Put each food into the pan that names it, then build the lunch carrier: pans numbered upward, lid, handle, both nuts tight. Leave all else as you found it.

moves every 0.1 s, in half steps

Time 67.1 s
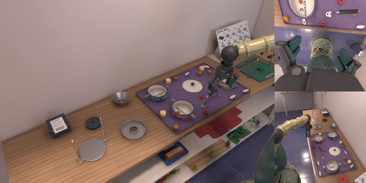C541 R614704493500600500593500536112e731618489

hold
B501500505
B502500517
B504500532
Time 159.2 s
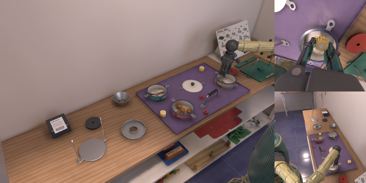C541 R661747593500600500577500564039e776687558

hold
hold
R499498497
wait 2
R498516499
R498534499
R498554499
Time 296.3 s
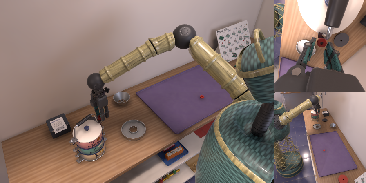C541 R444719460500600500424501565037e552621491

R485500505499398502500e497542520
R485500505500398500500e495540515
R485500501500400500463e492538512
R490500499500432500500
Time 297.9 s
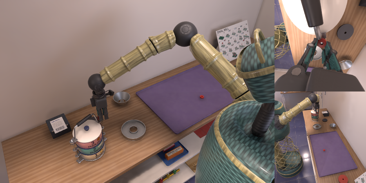C541 R445719458499600500472500596025e552614486

R503500486501570498500e492470469
R502500494501528498500
hold
hold
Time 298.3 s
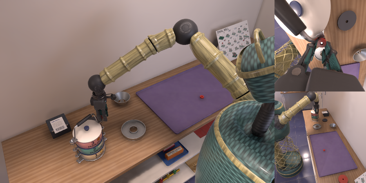C541 R445719457499600500504500600025e551610482

R501500498
R501500498501498498512
hold
hold
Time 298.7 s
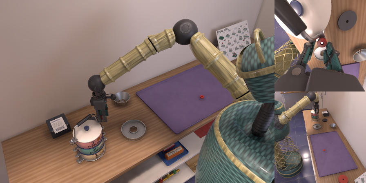C541 R445719457500600500503500600037e550610482

hold
R501498503500488500500
R499498508500454500500
R498500512500420500500e509536535
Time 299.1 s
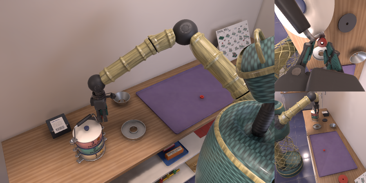C541 R445718457500600500488500599037e551612484

R495502513500408500500e508544539
R493502514500406500500e505544534
R490500509500406500500e503542529
R489500507498406499500e500540523
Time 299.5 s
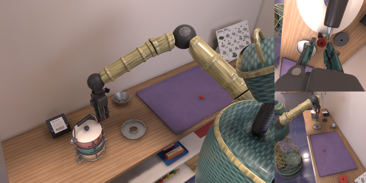C541 R444719460500600500426500567037e552622491

R487500506498406499500e500538519
R485500505499406502500e497536516
R485500501499406502500e495536513
R488500498500418500463e495530509
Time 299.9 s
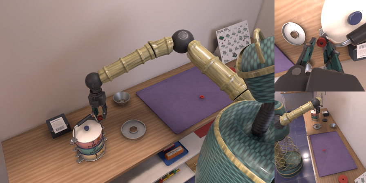C541 R441719461500600500400500502037e551630495

R494502498500454500500
hold
hold
R503498499500512500500
